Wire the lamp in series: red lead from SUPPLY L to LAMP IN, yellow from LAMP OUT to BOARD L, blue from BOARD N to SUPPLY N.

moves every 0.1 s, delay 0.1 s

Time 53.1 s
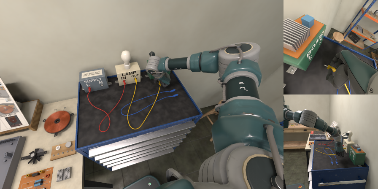C551 R526643387476595518596520521001t518535606i519556608m506545563r490543556l478542551e572557326 E475552

Rt500507497i501493497r500501499
R500499499t500505497i501494497
R499499502
R497497509
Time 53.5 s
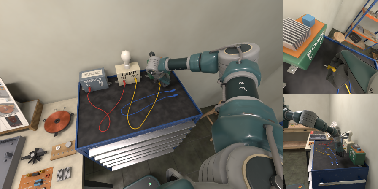C551 R526643387475595519595520522001t517534606i518556608m506545563r490543556l478542551e572557326 E475552

R495496515501499500500
R495494519502498500500
R495495519502498500500
R495496517
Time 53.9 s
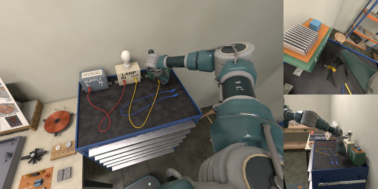C551 R524642393475595519595520523001t517534606i518556608m506545563r490543555l478542551e569557327 E475552

R495498513
R496499509
R497499506
R498499505
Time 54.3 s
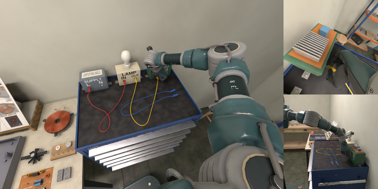C551 R523642399475595520595520524001t517534606i518556608m506545563r490543555l478542551e565558329 E475552

R498498505t501506497i501493496
Rt503507497i502492495
R498500502t503509496i502490494
Rt502510495i502489493
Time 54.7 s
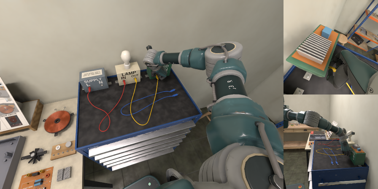C551 R522642401475595520595520524001t517535606i518557609m506545563r490543555l478542551e563558330 E475552

Rt502511494i502488493
Rt502512494
Ri502488492
Rt503512494i498488492
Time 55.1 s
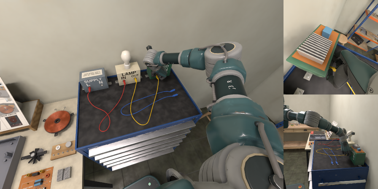C551 R522642401475595520595520524001t517535606i523556608m506545563r490543555l478542551e563558330 E475552

hold
hold
hold
hold
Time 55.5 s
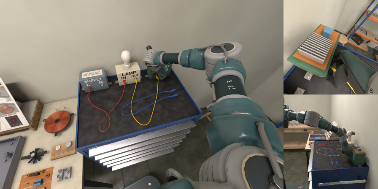C551 R522642401475595520595520524001t517535606i520556608m506545563r490543555l478542551e563558330 E475552

R497498501t504515492i501486491r500500501
R496498502501500501500t505523485i503479484m500500501l501500501
R494497504t505525483i504477482
R494497506t506526482i505476481
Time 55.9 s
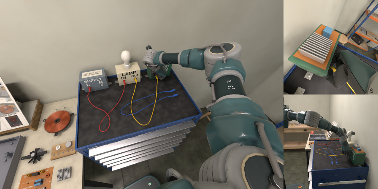C551 R521642402474594520595521524000t517535606i519556608m506545563r490543556l478542551e562559330 E475552

R495497508m500500499
R495498510t506525483r500500499l500500499
R494497512
R494497513t506524483
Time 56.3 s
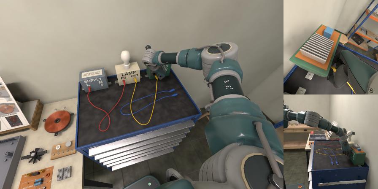C551 R521642403474595520595521524000t514536606i518557609m506545563r490543556l478542551e560559332 E475552

R494497511
R496499506t505519488i504482488
Rt505516490i503485490m500500501l500500501
Rt505513492i503488493r499500501
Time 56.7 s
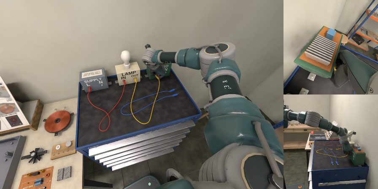C551 R520641405474594521595521524000t514541604i520549605m506545562r490543556l478542551e559559332 E475552

R494498506500499500500t505513493i502489495m500500502r500499502l501499502
Ri502489495m500500502r500499502
Rt505513493i502489494m500500502
Rt506514491i503487492
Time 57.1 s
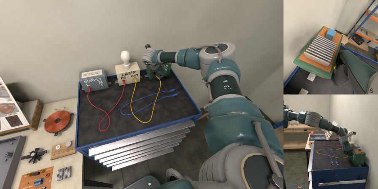C551 R520641405474595520595520525000t514543605i520547605m506545564r490542558l479541552e558560332 E475552

R494499505t506515491
R495500503t507515490i503486491
R495500501t508513492i503489493
R496501499t508510494i502492496m500500501r500500501l500500501
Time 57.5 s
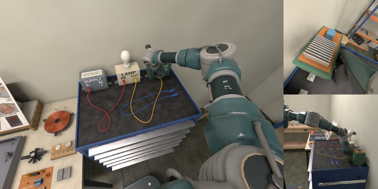C551 R521642405474594520595521525000t511545605i521545604m506545565r490542558l479541553e559560331 E475552

Rt506498502i499506504m500499503r500499502l500499502
R497501501m500499505r500499504l500499504
R497500503m500499506r500499505l500499504
Rt506501500i499502502m500500505r500499504l501499504
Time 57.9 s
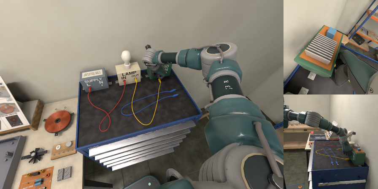C551 R521642404474594520595521525000t511544605i520547605m506543569r490541561l478540556e560559331 E475552

Rt507502500i500501502
R500500500t507503499i500501501l500500501 B500500500
Rt507502500m500501500
Rt506500500i499504502m499500500
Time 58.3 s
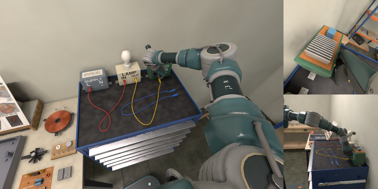C551 R521642404474594521595521525000t511544605i520547605m506543573r490540564l479539559e560560331 E475552

Rt506501500i500503502m499500500
Rt506502499i500501501m500499500
Rt506504498i501499500m501500497r500500497l501500497
Rt506502499i501501501l501501497
Rt505499500i500504502m500500497r500500497
